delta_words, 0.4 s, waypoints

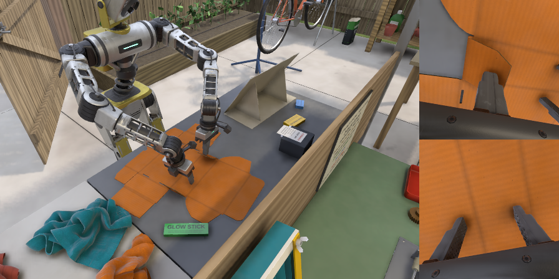R -103 842 772, 13 97 21, 85 0 -53, 70. L -13 806 887, -7 99 -12, -53 -14 -84, 0. Base. Camera 1659, 0 64 77, 100 0 0

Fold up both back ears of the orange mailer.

R left 1 down 14 tipaway 0 open 1 L left 1 down 3 near 3 tipaway 1 B500500500
